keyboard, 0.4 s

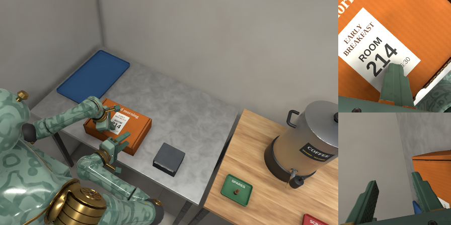R -81 951 515, 61 24 75, -10 97 -23, 50. L -162 1046 626, 33 94 12, 9 9 -99, 0. Base. Camera 1144, 9 81 57, 99 -11 0

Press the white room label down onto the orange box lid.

L> a16 r39 w2 z11
